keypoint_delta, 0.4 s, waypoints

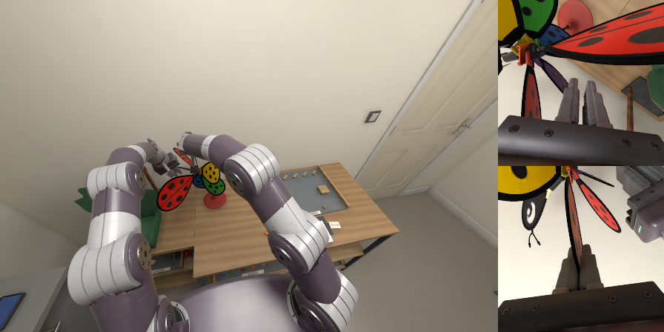R -248 445 579, -31 61 73, -92 0 -39, 7. L -349 584 562, 13 92 36, -84 29 -46, 12. Base. Camera 933, 0 69 72, 100 0 0

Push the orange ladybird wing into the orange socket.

R500502504493500496505500501 L500500500500500500500500500
